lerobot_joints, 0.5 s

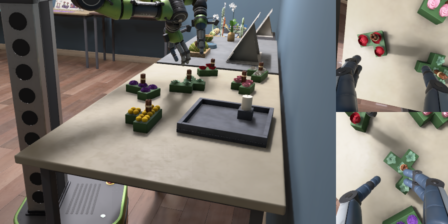R joints -26 5 82 43 -75 72, 479 59 122, 29 18 -94, 50 -87 -1, 49, tips 0 -34 146, 12 32 147, -12 32 147. L joints 9 19 69 40 -94 74, 589 223 144, 9 -2 -100, -12 -99 0, 126, tips 0 75 145, 12 -74 147, -12 -74 147. Torso joints 816. Base. Camera 372 -1380 435, 4 93 -36, 100 -3 3
{"right_j1.pos": -26.0, "right_j2.pos": 4.6, "right_j3.pos": 82.5, "right_j4.pos": 43.4, "right_j5.pos": -75.3, "right_j6.pos": 71.6, "right_grip.pos": 39, "right_thumb_x.pos": 0.0, "right_thumb_y.pos": -33.6, "right_thumb_z.pos": 145.6, "right_index_x.pos": 11.5, "right_index_y.pos": 32.5, "right_index_z.pos": 146.6, "right_middle_x.pos": -11.5, "right_middle_y.pos": 32.5, "right_middle_z.pos": 146.6, "left_j1.pos": 8.7, "left_j2.pos": 19.1, "left_j3.pos": 69.0, "left_j4.pos": 40.1, "left_j5.pos": -94.3, "left_j6.pos": 73.6, "left_grip.pos": 100, "left_thumb_x.pos": 0.0, "left_thumb_y.pos": 75.2, "left_thumb_z.pos": 145.4, "left_index_x.pos": 11.5, "left_index_y.pos": -74.1, "left_index_z.pos": 146.5, "left_middle_x.pos": -11.5, "left_middle_y.pos": -74.1, "left_middle_z.pos": 146.5, "t1.pos": 816.2, "forward.pos": 0.0, "left.pos": 0.0, "turn_left.pos": 0.0}

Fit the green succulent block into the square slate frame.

{"right_j1.pos": -21.8, "right_j2.pos": 8.3, "right_j3.pos": 78.0, "right_j4.pos": 43.8, "right_j5.pos": -77.6, "right_j6.pos": 68.0, "right_grip.pos": 39, "right_thumb_x.pos": 0.0, "right_thumb_y.pos": -34.3, "right_thumb_z.pos": 145.4, "right_index_x.pos": 11.5, "right_index_y.pos": 32.4, "right_index_z.pos": 146.7, "right_middle_x.pos": -11.5, "right_middle_y.pos": 32.4, "right_middle_z.pos": 146.7, "left_j1.pos": 8.7, "left_j2.pos": 19.0, "left_j3.pos": 69.2, "left_j4.pos": 40.1, "left_j5.pos": -94.3, "left_j6.pos": 73.6, "left_grip.pos": 100, "left_thumb_x.pos": 0.0, "left_thumb_y.pos": 75.2, "left_thumb_z.pos": 145.4, "left_index_x.pos": 11.5, "left_index_y.pos": -74.1, "left_index_z.pos": 146.5, "left_middle_x.pos": -11.5, "left_middle_y.pos": -74.1, "left_middle_z.pos": 146.5, "t1.pos": 816.2, "forward.pos": 0.0, "left.pos": 0.0, "turn_left.pos": 0.0}
